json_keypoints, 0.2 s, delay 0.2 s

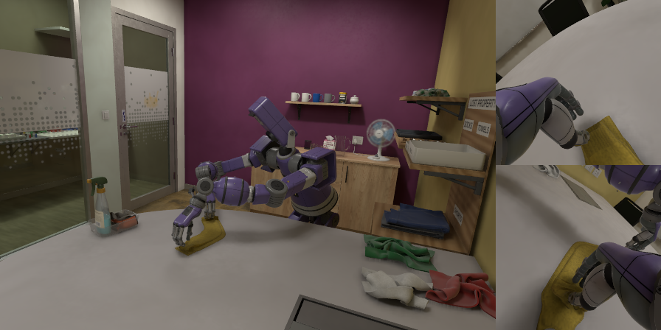R 511 -103 36, 2 6 -100, 32 94 6, 18, tips 15 30 125, 21 63 125, 4 63 125, -13 64 122. L 753 99 57, -3 -2 -100, -97 -25 4, 29, tips 15 -25 124, 21 -69 125, 4 -69 125, -12 -70 121. Base. Camera 1229 1098 617, -60 -77 -22, -79 61 4
{"right": {"points": [509.1, -110.0, 155.3, 505.1, -120.6, 34.4, 517.3, -85.1, 36.7], "thumb": [15.2, 30.3, 124.6], "index": [20.9, 62.9, 125.4], "middle": [4.1, 62.9, 125.3], "ring": [-12.5, 63.6, 121.7]}, "left": {"points": [756.5, 101.5, 176.5, 728.9, 93.4, 57.5, 776.2, 105.4, 55.7], "thumb": [15.3, -25.0, 124.3], "index": [21.2, -68.7, 125.0], "middle": [4.0, -68.8, 125.1], "ring": [-12.4, -69.5, 121.5]}, "base": [0.0, 0.0, 0.000]}

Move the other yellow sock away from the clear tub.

{"right": {"points": [505.4, -118.3, 156.7, 501.0, -131.2, 35.1, 516.4, -86.1, 39.2], "thumb": [15.2, 25.0, 124.6], "index": [21.0, 68.3, 125.4], "middle": [4.1, 68.4, 125.2], "ring": [-12.6, 69.1, 121.7]}, "left": {"points": [746.6, 115.4, 214.9, 716.9, 109.6, 95.0, 776.0, 119.7, 94.8], "thumb": [15.2, -18.9, 124.3], "index": [21.2, -74.5, 125.1], "middle": [4.0, -74.6, 125.1], "ring": [-12.5, -75.0, 121.5]}}
